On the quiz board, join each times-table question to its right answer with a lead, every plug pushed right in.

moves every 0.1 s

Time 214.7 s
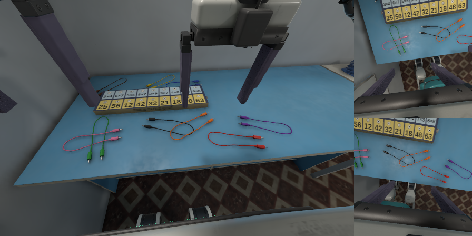C548 R522552306500600500599500510128e589518302 L447540289500600500599500510128e385507263 E494548

hold
R500498500 L500498500
R500494500e500494500 L500494500e500494500
R500487500e500487500 L500487500e500487500
R500482500e500482500 L500482500e500482500
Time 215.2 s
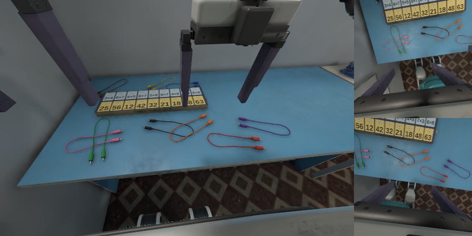C548 R522551306500600500599500510128e589519302 L447539289500600500599500510128e385508263 E494548

R500477500e499479500 L500477500e501479500
R500475500e499478500 L500476500e501478500
R500477500e499478500 L500477500e501478500
R500479500e500479500 L500479500e500479500
R500480500e500479500 L500480500e500480500
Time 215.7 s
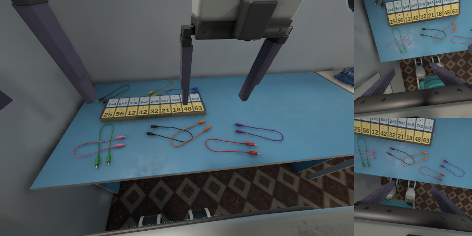C548 R522550306500600500599500510128e589519302 L447538289500600500599500510128e386507263 E494548

R500480500e500480500 L500480500e500480500
R500482500e500481500 L500481500e500481500
R500481500e500481500 L500481500e500481500
R500481500e500481500 L500481500e500481500
R500481500e500480500 L500481500e500481500
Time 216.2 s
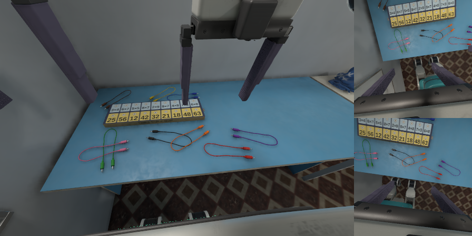C548 R522550306500600500599500510128e589518302 L447538289500600500599500510128e386507263 E494548

R500482500e500481500 L500482500e500481500
R500481500e500481500 L500482500e500481500
R500482500e500482500 L500482500e499481500
R500481500e500481500 L500481500e499481500
R500483500e501481500 L500483500e499482500
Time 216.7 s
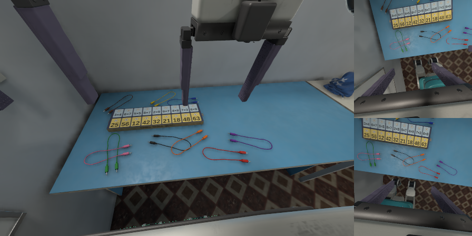C548 R522550306500600500599500510128e589519302 L447538289500600500599500510128e386507263 E494548

R500488500e502484500 L500488500e498484500
R500494500 L500494500
hold
hold
hold
hold
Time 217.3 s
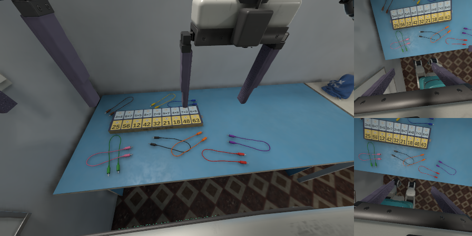C548 R522552306500600500599500510128e589518302 L447540289500600500599500510128e385507263 E494548

hold
B500500497
B500500490
B501500480
B501500471
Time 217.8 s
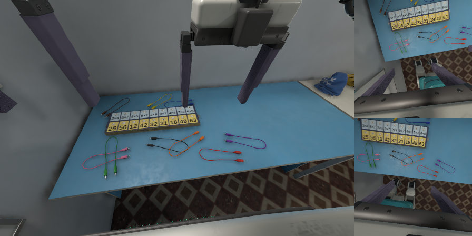C548 R522552306500600500599500510128e588518303 L447540289500600500599500510128e385507262 E494548

L501500501 B501500462
R501500500 B501500454
B502500447
B502500440
B502500434
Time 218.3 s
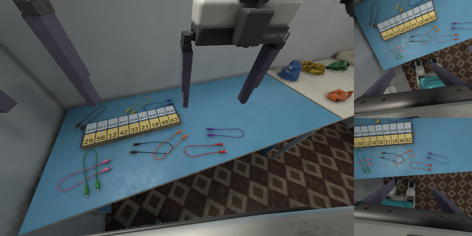C548 R522552306500600500599500510128e587518304 L447540289500600500599500510128e384507260 E494548

B502500429
B502500426
B502500423
B502499421
B502499420
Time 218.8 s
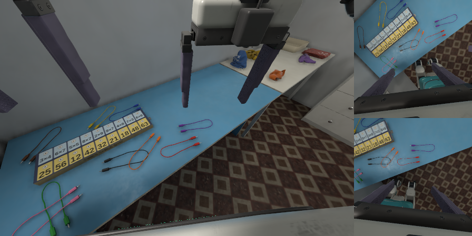C548 R522552306500600500599500510128e587518304 L447540289500600500599500510128e384507260 E494548

R501500500 B502500421
B502500423
L500500500 B503500425
B502500429
B502500434
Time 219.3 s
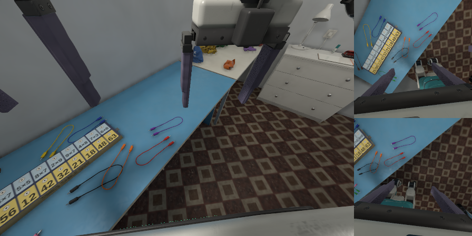C548 R523552306500600500599500510128e587518304 L447540290500600500599500510128e384507260 E494549

B502500440
B502500446
L499500500 B501500454
B501500462
B501500471
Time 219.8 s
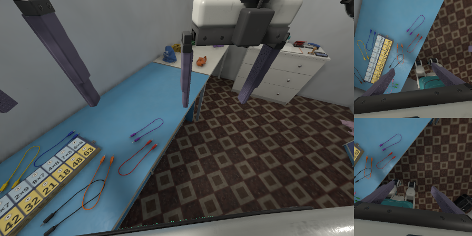C548 R523552306500600500599500510128e588518303 L447539290500600500599500510128e385507262 E494548

R499500500 B501500479
L499500500 B500500489
R499500500 B503500497
L499500499 B515500500
R499500501 B530500500
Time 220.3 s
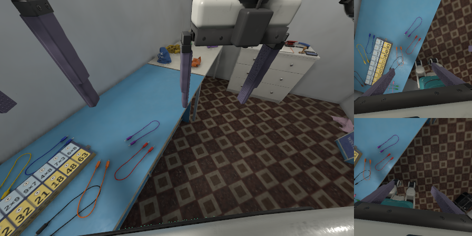C548 R522552306500600501599500510128e589519301 L447539290500600501599500510128e386507263 E494548

B540500500
B541500500
B531500500
B514500500
B502500505
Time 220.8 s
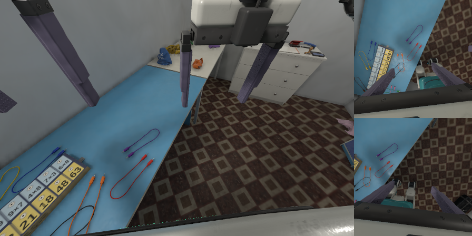C549 R522552306500600500599500510128e589518301 L447540289500600499599500510128e385507263 E494549

B498500515
B499500528
B501500540
R499500501 L499500500 B503500550
L499500499 B503500559
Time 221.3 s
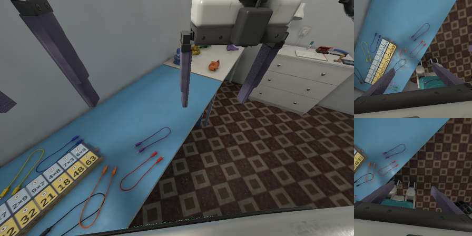C548 R522552306500600500599500510128e591518300 L446539289500600500599500510128e386507266 E494548

R499500500 B503500566
B503500571
B503500574
B503500575
B504500575
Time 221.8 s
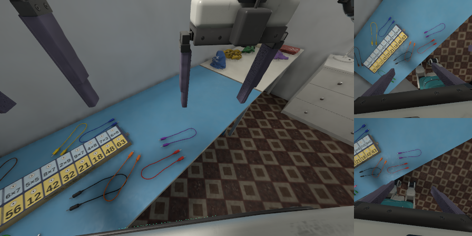C548 R522552306500600500599500510128e591518299 L446540289500600500599500510128e387507266 E494548

B504500572
B503500567
B502501561
B502501553
B502500543
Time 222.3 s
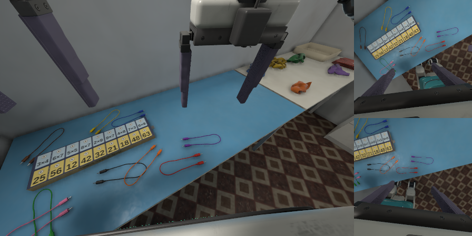C548 R522552306500600500599500510128e590518301 L446540289500600500599500510128e386507265 E494548

B501500532
B501500521
R501500499 B500500509
L501500501
hold
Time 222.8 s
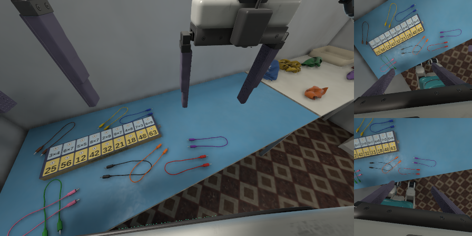C548 R522552306500600500599500510128e589518302 L447540289500600500599500510128e385507263 E494548

hold
hold
E501500
E516500
E542499
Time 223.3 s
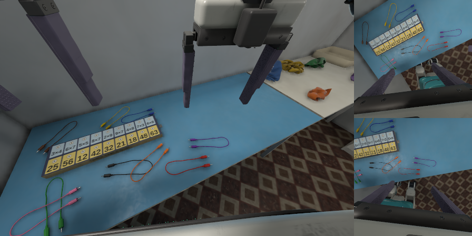C548 R525552305500600500600500507128e591518299 L449540291500600500600500507128e387507267 E496548

E567498
E574498
E559499
hold
hold
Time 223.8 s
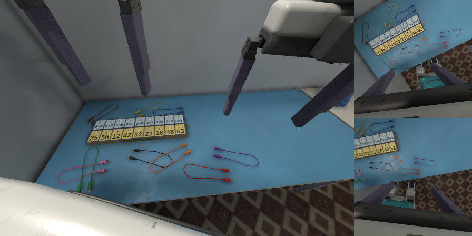C548 R545552294500600500597500476128e607518268 L469540304500600500597500477128e402507300 E514548

hold
hold
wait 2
R500501502 L501502500500501500460
R501509509503500503500e508500493 L507512502502503497460e496502498
R503519519505500506500e516499484 L514525505504506495460e492508500
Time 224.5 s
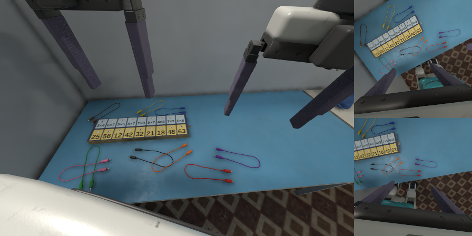C548 R546555296497600503597504476128e609519266 L472544305503600502596498473109e402507300 E514548

R506529531508500509500e521510482 L522540508507509492460
R506536541511500512500e523526484 L528552511509512490460
R506541544513500513500e523536484 L530557512510513489460
R507541544513500513500e519539485 L531557511510513489460
R507541544513500513500e516542485 L530557510511513489461
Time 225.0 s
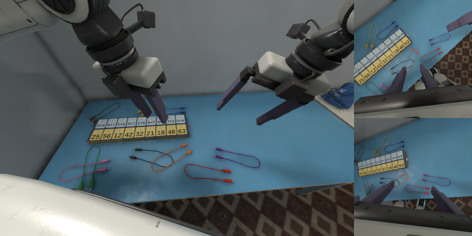C548 R550575319475594523593530480128e620532258 L487573311522596516586488450038e399521304 E514548

R507541545513501513500e513539485 L530557511512512490500e495517502
R506541545513501513500 L529557511512512490500e501535506
R507539543513501512500 L528556510512512491500e503547509
R506532535511501510500 L527556510512511491500e504541506
R504523525508500507500 L527555509513510492500
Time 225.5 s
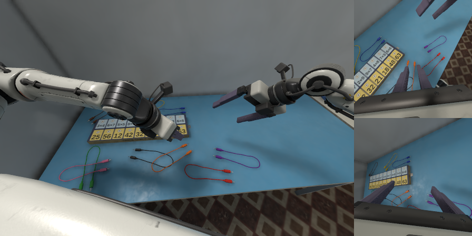C548 R553596340457580541584552488128e624550251 L503604316542586529571489430028e399539307 E514548

R503513514505500504500 L526555509513509493500
R501504506 L525556509512509493500
L523558509512508493500
L521558508512507494500e511544494
L515549505509505496500
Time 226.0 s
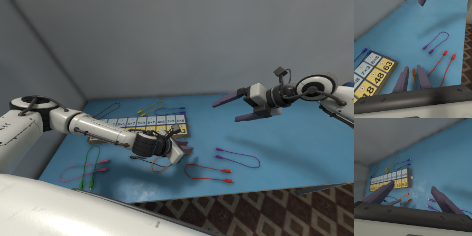C548 R553598343455578543583554489128e624553250 L515635320557573539558498419028e405563307 E514548

L508536503505503498500
L503520502
L501508501
L500502501
R500501500
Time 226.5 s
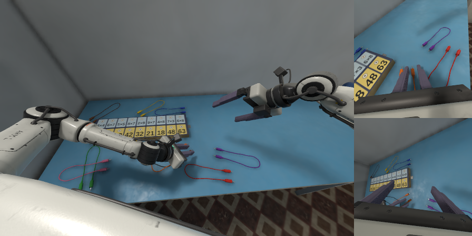C548 R553598343455578544583554489128e624553250 L517642321558571540557500418028e407570305 E514548

hold
hold
hold
L498508501501499500500
L497516502
L498516501
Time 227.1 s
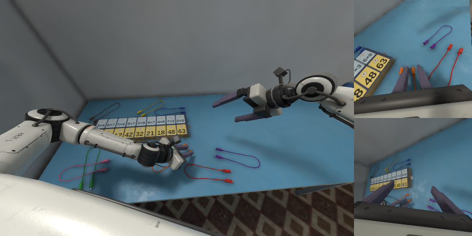C548 R553598343455578544583554489128e624553250 L516646322558571541557500418028e407573304 E514548

L499511501
L500506500
hold
L500500500
L500500500500500500472
hold
